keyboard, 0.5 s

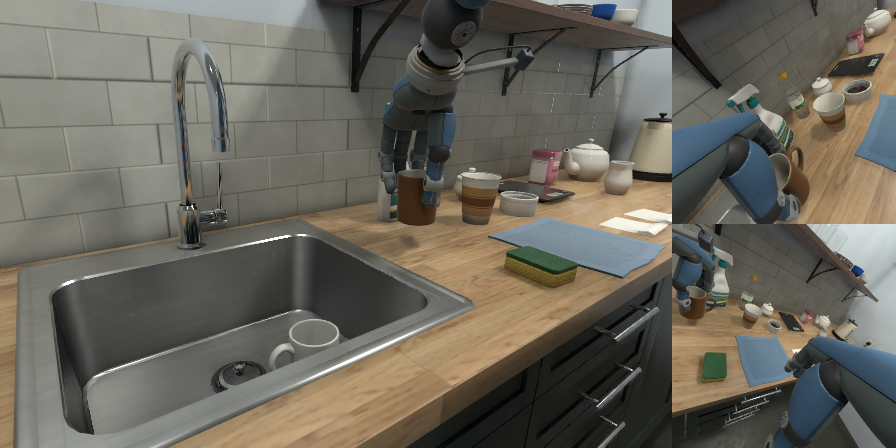R 538 104 537, 0 100 0, 16 0 99, 154, tips 26 -17 196, 37 167 199, 7 168 200, -22 168 194. L 167 173 782, 1 100 1, 16 1 -99, 68, tips 27 -26 198, 37 -120 200, 7 -121 200, -22 -113 194. Camera 458, 1 30 95, 100 -2 0

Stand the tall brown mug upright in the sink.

R> a1 L> a104 f3 s56 q18 x15
